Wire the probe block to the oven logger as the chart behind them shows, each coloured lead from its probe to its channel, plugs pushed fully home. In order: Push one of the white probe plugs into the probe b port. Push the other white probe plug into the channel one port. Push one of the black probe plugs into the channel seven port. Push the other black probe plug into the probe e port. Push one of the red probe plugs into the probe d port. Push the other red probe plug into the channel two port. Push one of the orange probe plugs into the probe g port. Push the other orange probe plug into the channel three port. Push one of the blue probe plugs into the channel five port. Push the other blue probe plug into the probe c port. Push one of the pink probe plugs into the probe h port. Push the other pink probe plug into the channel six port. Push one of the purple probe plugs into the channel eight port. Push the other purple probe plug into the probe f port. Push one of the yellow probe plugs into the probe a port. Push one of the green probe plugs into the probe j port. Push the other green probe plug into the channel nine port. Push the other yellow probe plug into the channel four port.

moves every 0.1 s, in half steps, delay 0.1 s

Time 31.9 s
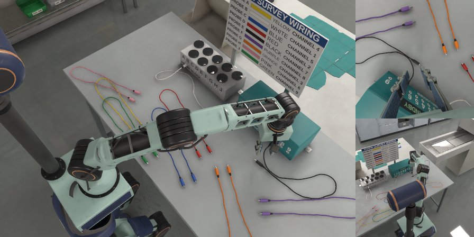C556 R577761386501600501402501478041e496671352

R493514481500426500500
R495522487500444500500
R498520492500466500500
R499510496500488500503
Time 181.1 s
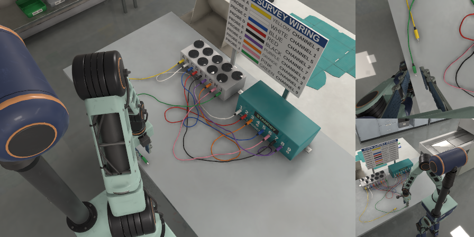C556 R461771388500600499577500564024e460620357

R500538498
R498530500
R500520500
R500512500
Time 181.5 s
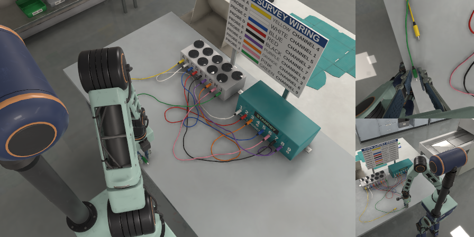C556 R461778388500600499578500563022e460624364

R500506500
R500504500
hold
R500504500500500500490
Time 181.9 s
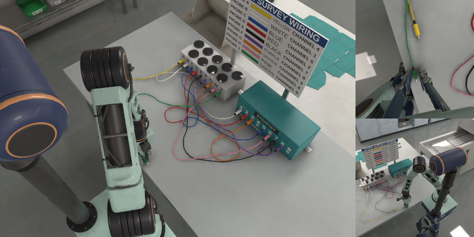C556 R461779388500600499578500563022e460625364

R500504500500500500490
R500504500500500500490
R500502500500500500485
R500502500
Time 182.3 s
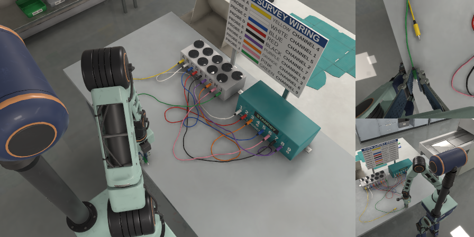C556 R461779388500600500578500563011e461625364

hold
hold
hold
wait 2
R500474500
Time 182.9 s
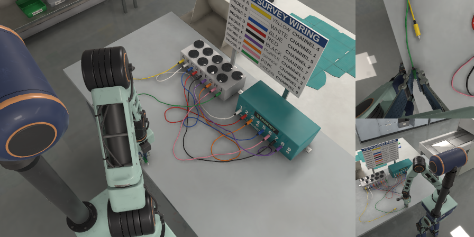C556 R461779388500600500578500563010e460625364

R506448501500498500500
R532438496500488500500
R565444494500478498500
R591466494500468500500
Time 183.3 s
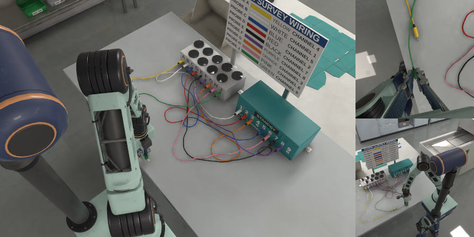C556 R466769387500600500573500568010e465616353

R606488495500462500500
R612500493500460498500
R612500493500460498500
R612498493500460498500
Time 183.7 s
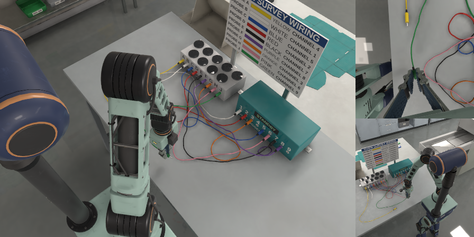C556 R489766386500600500551500586010e481616350

R613500491500460498500
R613500491500458498500
R614498493500458498500
R614498493500460498500
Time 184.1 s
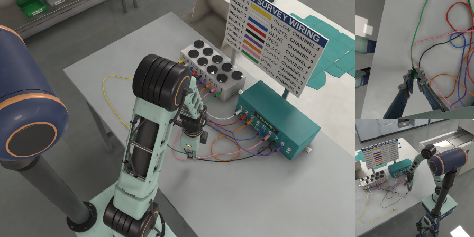C556 R514765385500600500522500598010e497618347

R614500493500460500500e572520476
R612500493500460500500e572524474
R615498492500458498500
R614498493500458498500
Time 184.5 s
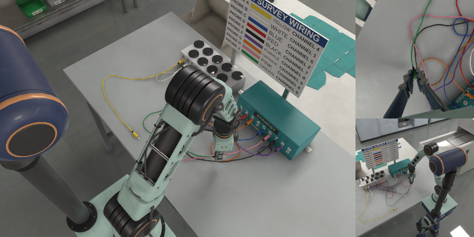C556 R540765383500600500490500600010e512624342

R612498493501458498500
R614500493501460498500
R612500493500460498500
R612500493500460500500
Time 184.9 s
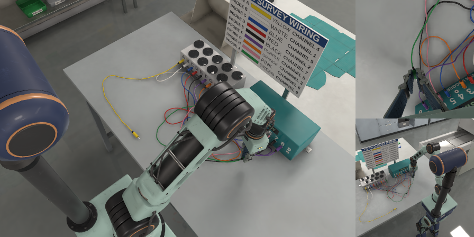C556 R565765382500600500460500592010e526632337

R608502494500462498500
R590516505501472498500
R569528514501484498500
R546522522500492498500
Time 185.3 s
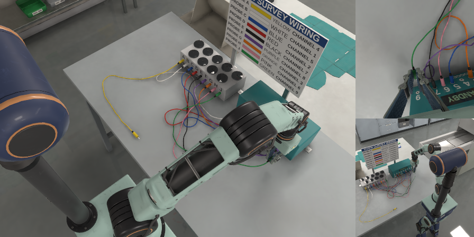C556 R586767382499600500439500579010e537643336

R530512521
R514504515
hold
R500500500
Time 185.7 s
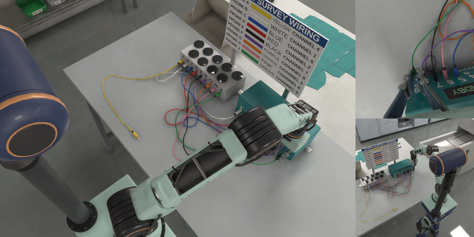C556 R592769386500600500437500578010e539648338

hold
hold
R504502499
R508506500
